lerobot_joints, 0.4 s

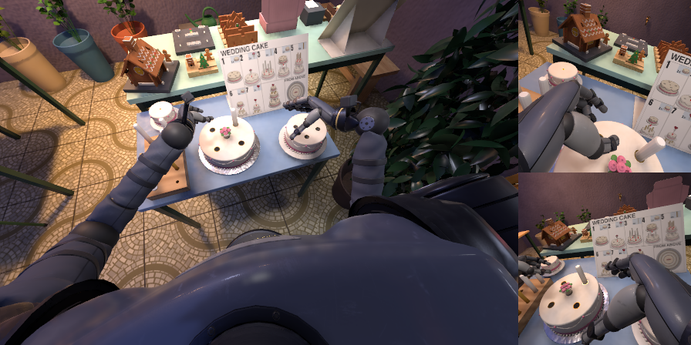R joints -4 14 22 129 59 -76 26, 456 -219 272, 20 76 -62, 98 -16 12, 96, tips 15 -12 123, 21 106 124, 4 106 125, -13 107 122, -28 104 102. L joints 34 25 -50 102 1 -61 112, 623 46 206, 44 -63 -64, -82 -58 0, 25, tips 15 -19 124, 16 -75 125, 6 -44 74, -10 -40 66, -22 -39 59. Torso joints 725. Base. Head -16 64. Camera 110 -17 695, 42 -12 -90, -28 -96 0
{"right_j1.pos": -3.9, "right_j2.pos": 13.9, "right_j3.pos": 21.9, "right_j4.pos": 129.4, "right_j5.pos": 58.8, "right_j6.pos": -76.0, "right_j7.pos": 25.7, "right_grip.pos": 100, "right_thumb_x.pos": 14.9, "right_thumb_y.pos": -12.0, "right_thumb_z.pos": 123.1, "right_index_x.pos": 21.1, "right_index_y.pos": 105.6, "right_index_z.pos": 124.2, "right_middle_x.pos": 3.9, "right_middle_y.pos": 106.3, "right_middle_z.pos": 125.3, "right_ring_x.pos": -12.6, "right_ring_y.pos": 106.7, "right_ring_z.pos": 121.6, "right_little_x.pos": -28.1, "right_little_y.pos": 104.4, "right_little_z.pos": 102.2, "left_j1.pos": 33.9, "left_j2.pos": 24.7, "left_j3.pos": -50.3, "left_j4.pos": 102.2, "left_j5.pos": 0.7, "left_j6.pos": -60.9, "left_j7.pos": 111.6, "left_grip.pos": 26, "left_thumb_x.pos": 14.9, "left_thumb_y.pos": -19.1, "left_thumb_z.pos": 124.2, "left_index_x.pos": 15.5, "left_index_y.pos": -74.5, "left_index_z.pos": 125.4, "left_middle_x.pos": 5.8, "left_middle_y.pos": -43.8, "left_middle_z.pos": 74.0, "left_ring_x.pos": -10.2, "left_ring_y.pos": -40.1, "left_ring_z.pos": 66.3, "left_little_x.pos": -21.6, "left_little_y.pos": -38.9, "left_little_z.pos": 59.3, "t1.pos": 725.0, "forward.pos": 0.0, "left.pos": 0.0, "turn_left.pos": 0.0, "pan.pos": -16.1, "tilt.pos": 64.3}

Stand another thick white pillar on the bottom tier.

{"right_j1.pos": -3.9, "right_j2.pos": 13.9, "right_j3.pos": 21.9, "right_j4.pos": 129.4, "right_j5.pos": 58.8, "right_j6.pos": -76.0, "right_j7.pos": 25.7, "right_grip.pos": 100, "right_thumb_x.pos": 14.9, "right_thumb_y.pos": -12.0, "right_thumb_z.pos": 123.1, "right_index_x.pos": 21.1, "right_index_y.pos": 105.6, "right_index_z.pos": 124.3, "right_middle_x.pos": 3.9, "right_middle_y.pos": 106.3, "right_middle_z.pos": 125.3, "right_ring_x.pos": -12.6, "right_ring_y.pos": 106.7, "right_ring_z.pos": 121.6, "right_little_x.pos": -28.1, "right_little_y.pos": 104.3, "right_little_z.pos": 102.2, "left_j1.pos": 29.5, "left_j2.pos": 38.2, "left_j3.pos": -45.3, "left_j4.pos": 107.4, "left_j5.pos": 6.9, "left_j6.pos": -55.3, "left_j7.pos": 111.8, "left_grip.pos": 26, "left_thumb_x.pos": 15.0, "left_thumb_y.pos": -18.9, "left_thumb_z.pos": 124.2, "left_index_x.pos": 15.4, "left_index_y.pos": -74.6, "left_index_z.pos": 125.4, "left_middle_x.pos": 5.8, "left_middle_y.pos": -43.9, "left_middle_z.pos": 74.1, "left_ring_x.pos": -10.2, "left_ring_y.pos": -40.1, "left_ring_z.pos": 66.0, "left_little_x.pos": -20.8, "left_little_y.pos": -39.1, "left_little_z.pos": 58.7, "t1.pos": 724.7, "forward.pos": 0.0, "left.pos": 0.0, "turn_left.pos": 0.0, "pan.pos": -16.1, "tilt.pos": 64.3}
